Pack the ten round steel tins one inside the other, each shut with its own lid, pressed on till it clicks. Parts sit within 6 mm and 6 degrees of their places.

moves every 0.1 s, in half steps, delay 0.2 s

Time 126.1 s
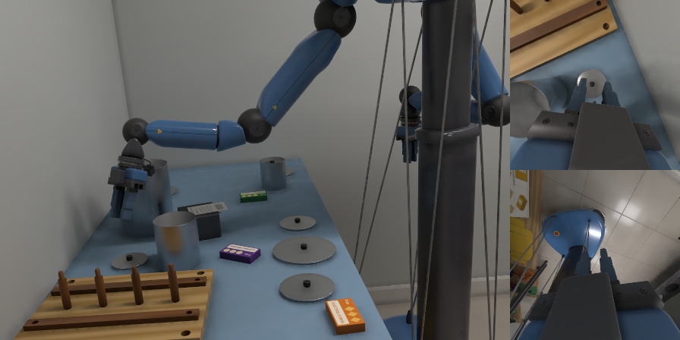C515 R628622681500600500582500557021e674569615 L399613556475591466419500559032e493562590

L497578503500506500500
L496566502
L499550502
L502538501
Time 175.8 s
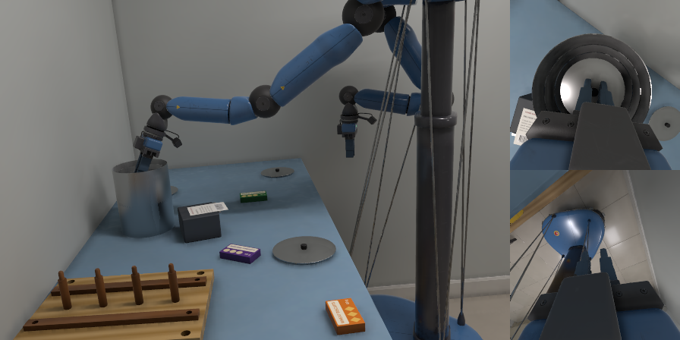C515 R581622716499600500529500596021e656569692 L398602621459589482458499591016e500550618

L501508498
L501494498
L501492498
hold
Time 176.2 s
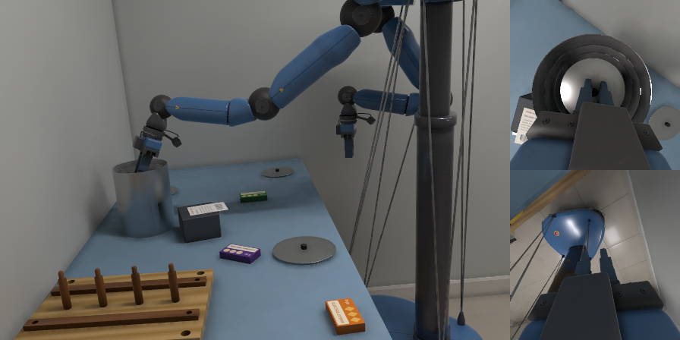C515 R579622716500600500529500596021e656569692 L398602620461590482458500591016e500551618

hold
L503496500
hold
hold
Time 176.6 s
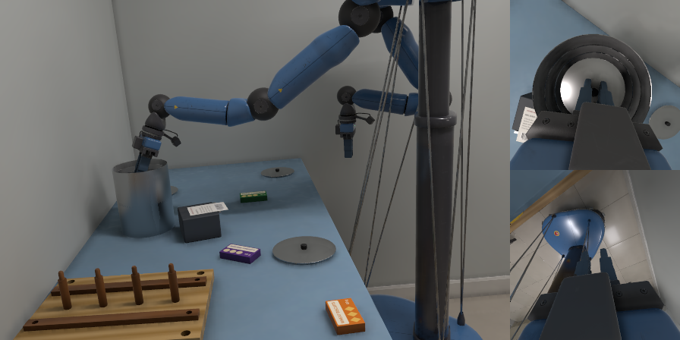C515 R579622716500600500529500596021e656569692 L398602620461590482458500591016e500551618

hold
L503496500500500500516
hold
hold
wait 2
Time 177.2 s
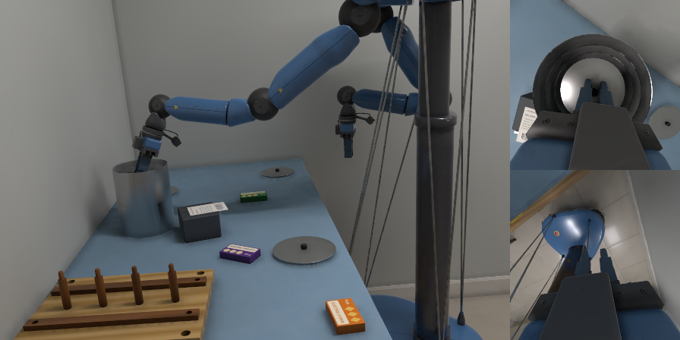C515 R580622716500600500529500596021e656569692 L398601620461590482458500591032e500551618

L500486500
L500462500
L500438500
L503424500
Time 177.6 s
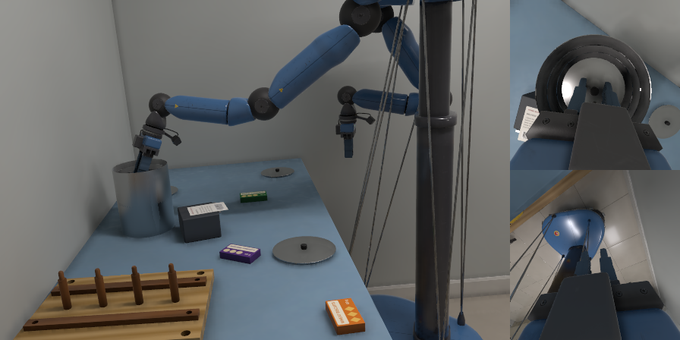C515 R580622716500600500529500596021e656569692 L398597620461590482458500591032e500551618

L516432506501498498500
L534454513501496496500
L561480523501494496500
L586496534502492494500
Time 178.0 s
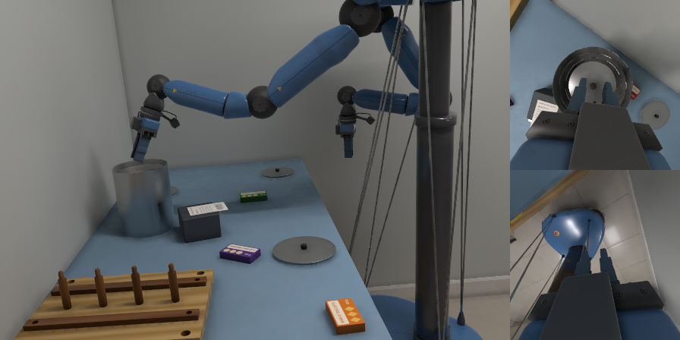C515 R580622716500600500529500596021e656569692 L401584621462591483457499590032e500551619

L601516539502494494500
L602528537502498494500
L601538533502502494500
L598544530502506494500
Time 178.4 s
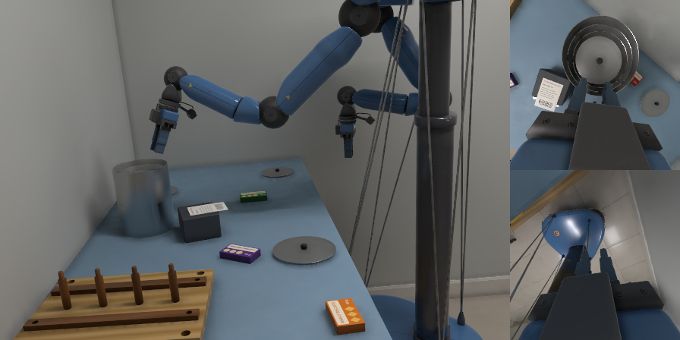C515 R580622716500600500529500596021e656569692 L422585629466593483454500589032e513563621

L596550529502506494500
L594552528502506494500
L595552531502506494500
L593550532502506494500
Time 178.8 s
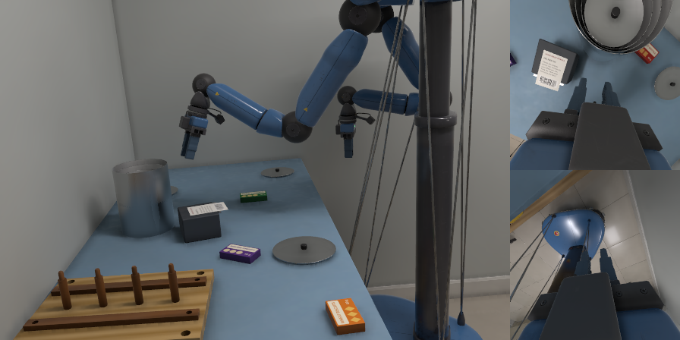C515 R580622716500600500529500596021e656569692 L441594635469594486457499590032e530574620

L592550534502504494500
L592550534502502494500
L592550537502500494500
L591548538502498494500
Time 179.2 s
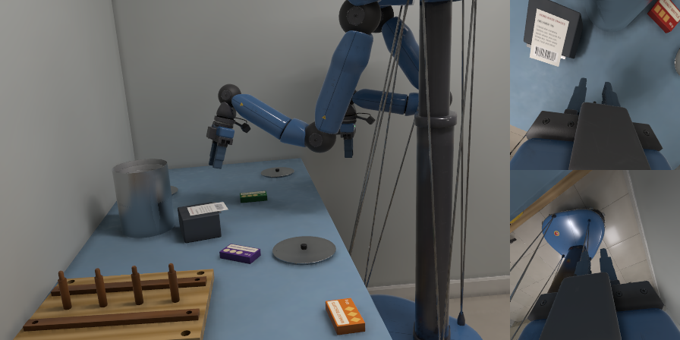C515 R580622716500600500529500596021e656569692 L464606643472595489461500592032e547581617

L591548538502498494500
L590546540502496494500
L587546540502496494500
L584544540502496494500
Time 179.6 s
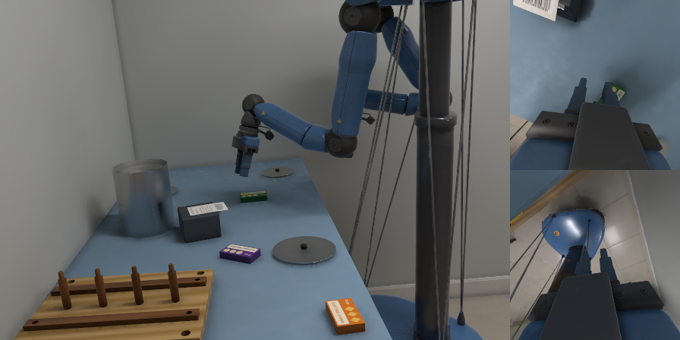C515 R580622716500600500529500596021e656569692 L482616651476596489459500591032e560584613

L569536533
L550526522503498497500
L527514512
L507504504
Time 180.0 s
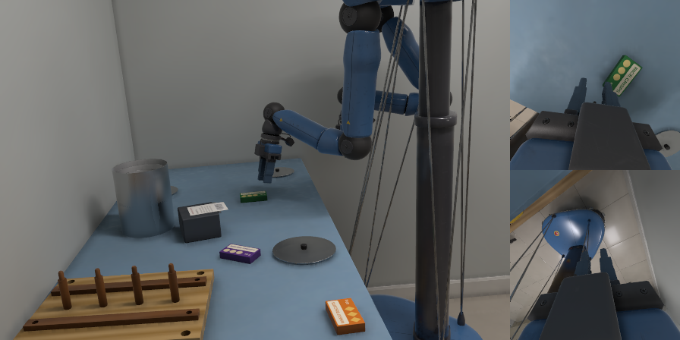C515 R580622716500600500529500596021e656569692 L499624658479597490457500590032e567585609

hold
L500500500
hold
B503495495
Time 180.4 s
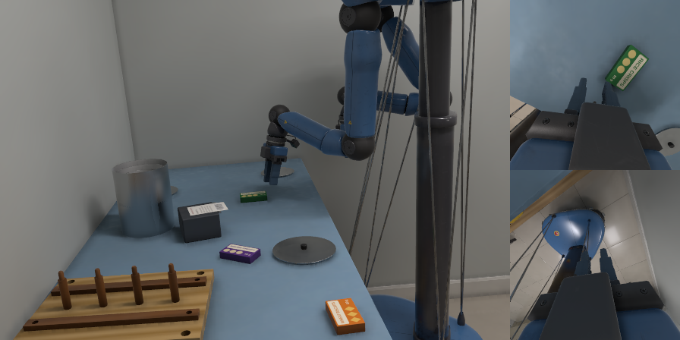C515 R580622716500600500529500596021e656569692 L501626659480597490456500590032e568585609

B508486486
B515474475
B521462466
B525453458
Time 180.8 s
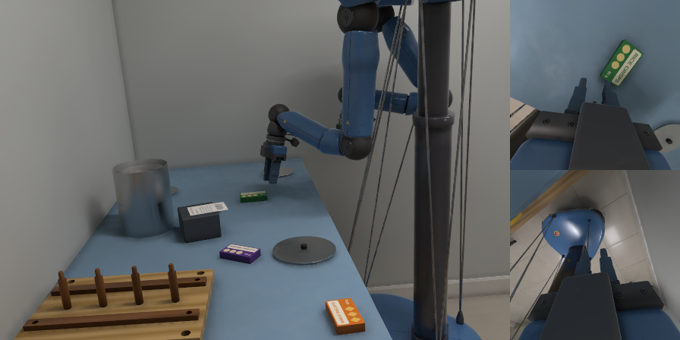C515 R581621722500600501533499594021e657569697 L500625669479597492460499592032e565585617

B528448452
B528447450
B528447450
B525451454
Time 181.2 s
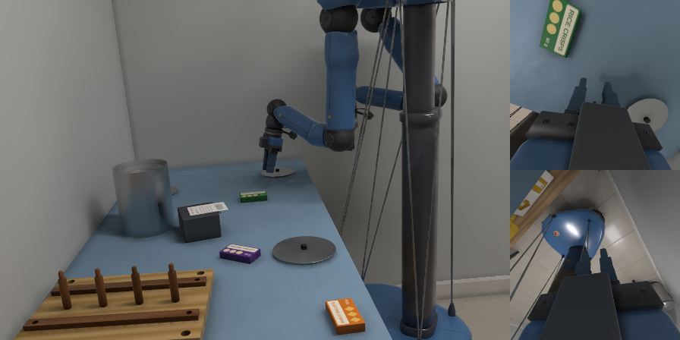C515 R589622752500600500546500589021e660569714 L501626711478597494474500596032e557585648

B522458460
B518467468
B513477477
B507488488
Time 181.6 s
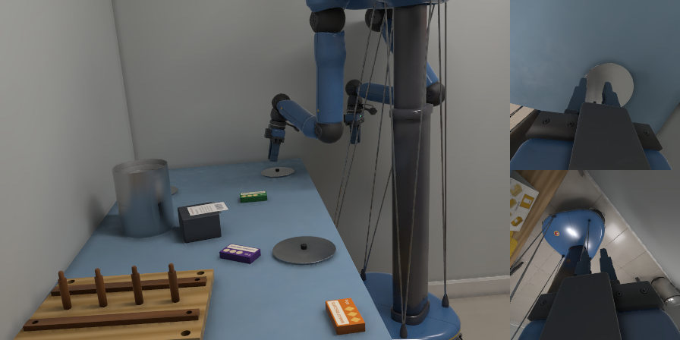C515 R599622775500600499557501582021e665569729 L507626745478597497486500599032e555585676

hold
hold
hold
hold
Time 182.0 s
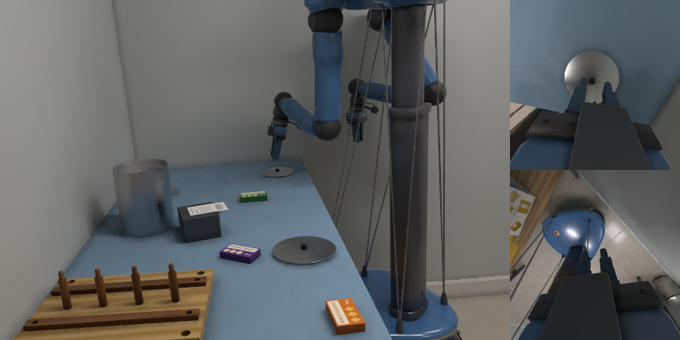C515 R601622778500600500558500581021e666569731 L508626750478597497488500599032e555585681

hold
hold
hold
hold
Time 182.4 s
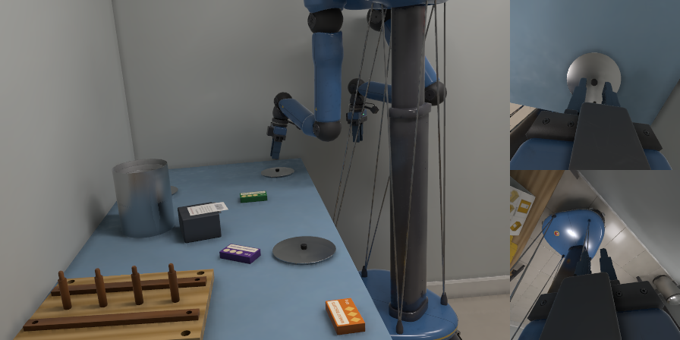C515 R601622778500600500558500581021e666569731 L508626750478597497488500599032e555585680

hold
L500502497
L500516500
L499530502
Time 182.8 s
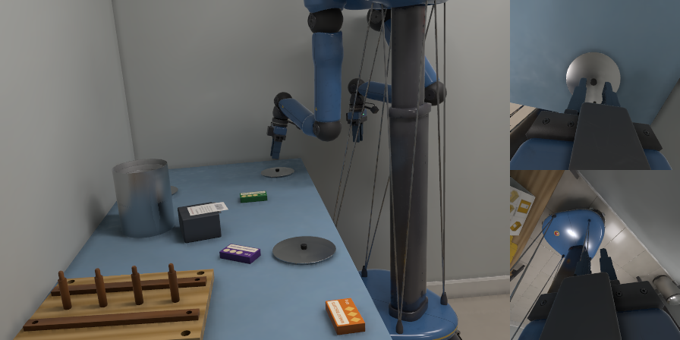C515 R601622778500600500558500581021e666569731 L508626750478597498488500599032e555585680

L500542500
L500546500
L500540500
L500532500
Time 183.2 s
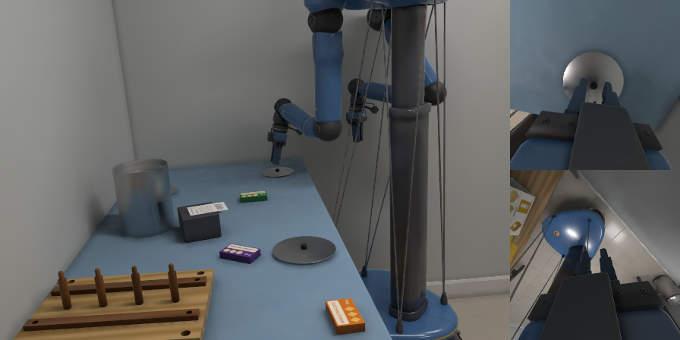C515 R601622778500600500558500581021e666569731 L508636750478597497488500599032e556585679

L500524500
L500518500
hold
hold
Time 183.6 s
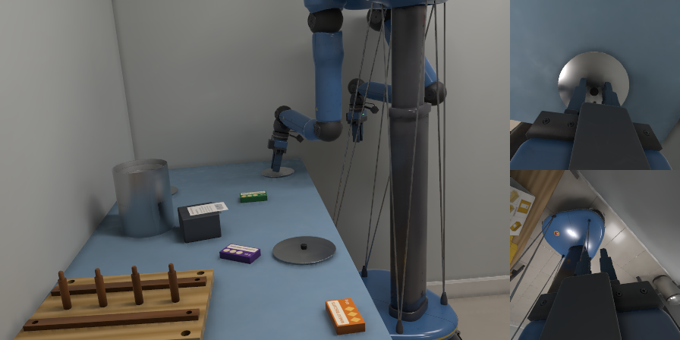C515 R601622778500600500558500581021e666569731 L508640750478597497488500599032e556585679

L500500500500500500468
hold
hold
hold
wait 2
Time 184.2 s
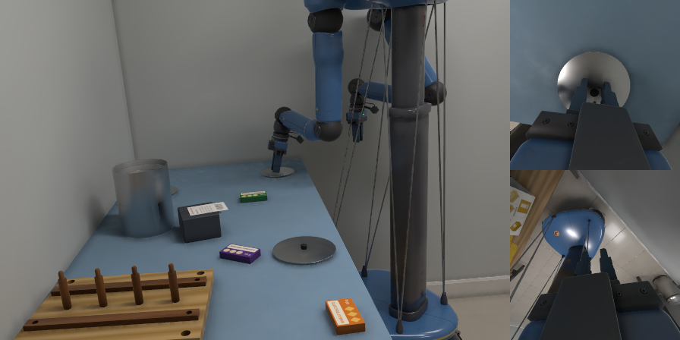C515 R601622778500600500558500581021e666569731 L508640750478597497488500599016e556585679

hold
hold
L500488500
L498474499
L491472489
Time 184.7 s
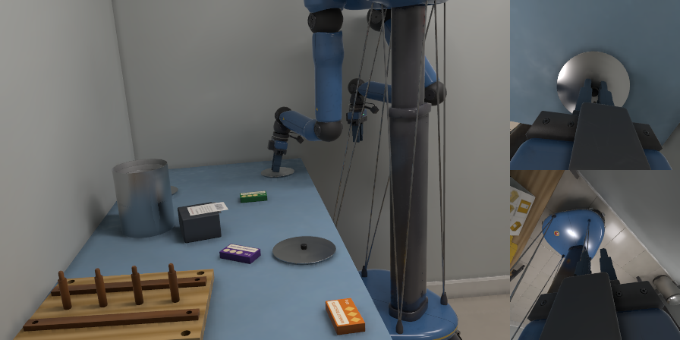C515 R601622778500600500558500581021e666569731 L508639750478597498488500599016e556585679

L477478478
L457474458
L441470439
L432468432
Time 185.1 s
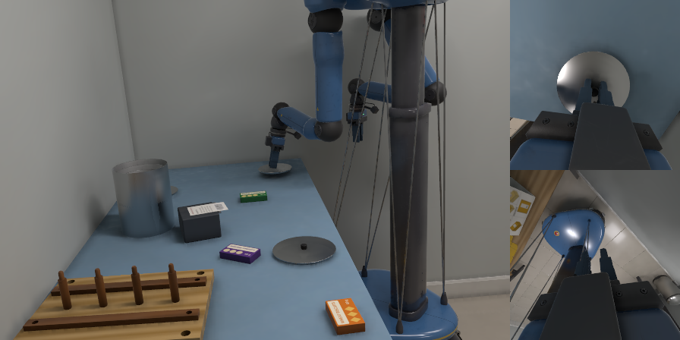C515 R601622778500600500558500581021e666569731 L503634745478597498488500599016e556585678

L429466429
L429466429
L429466429
L428466428
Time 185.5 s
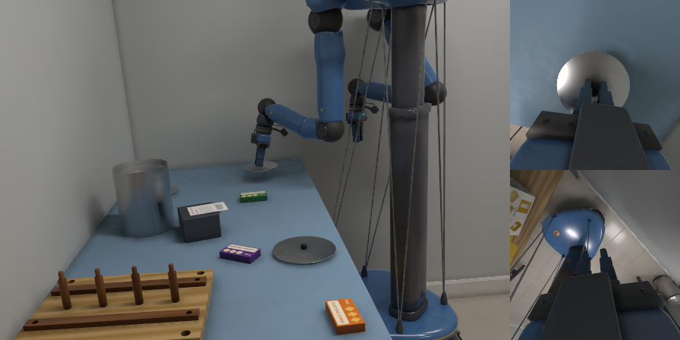C515 R601622778500600500558500581021e666569731 L486626727478598498488499599016e557585676

L428464428
L428464431
L426464429
L429464429
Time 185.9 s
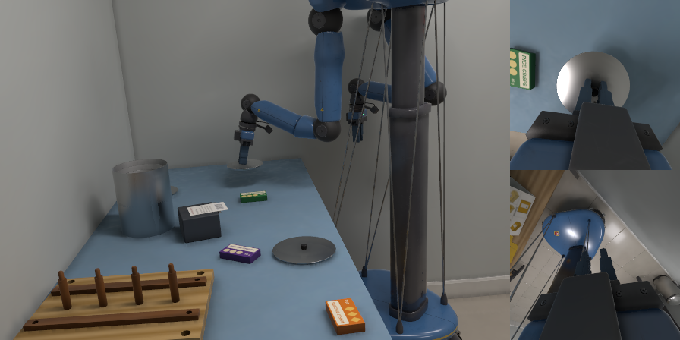C515 R601622778500600500558500581021e666569731 L470618712478597498488499599016e553585679

L429462429498502499500
L428460431
L429458432499502502500
L432456432499502502500
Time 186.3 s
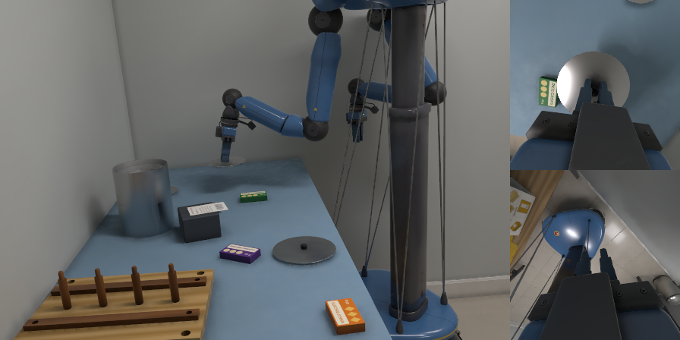C515 R601622778500600500558500581021e666569731 L454610696478598498489500599016e541584681

L432454432
L431452433
L432452435500502500500
L434452433
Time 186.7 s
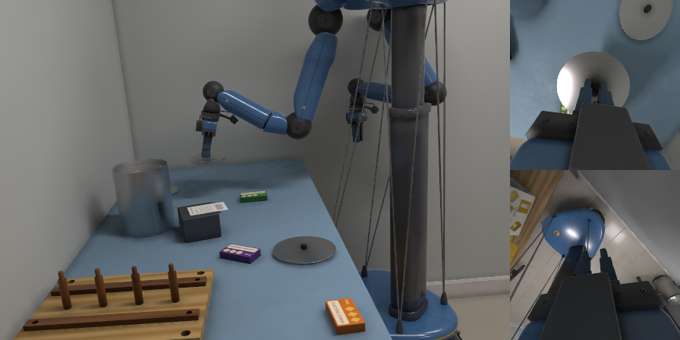C515 R601622778500600500558500581021e666569731 L441601683478598498490500600016e525579679

L434452433
L432450435499500502500
L434448436
L437448436
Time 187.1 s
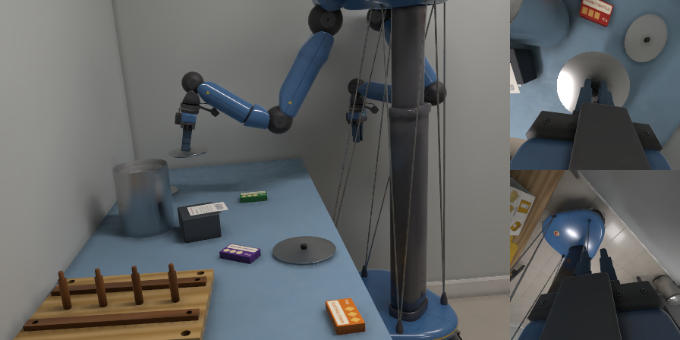C515 R601622778500600500558500581021e666569731 L425591668478598498491500600016e509571674

L435448434
L435448434499502502500
L435448434
L435450437
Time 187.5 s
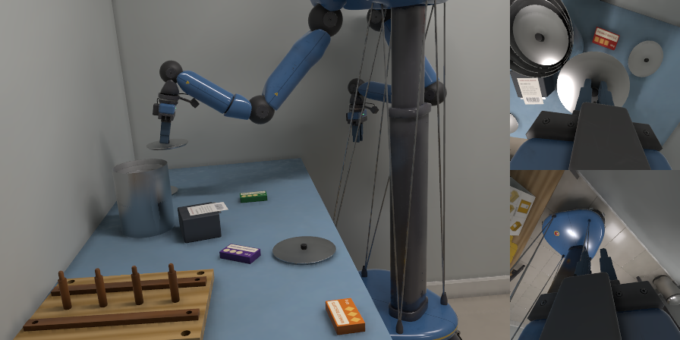C515 R601622778500600500558500581021e666569731 L409578652478598498492500600016e494559667

L440454441500500500500
L455464454
L471476470
L485488487
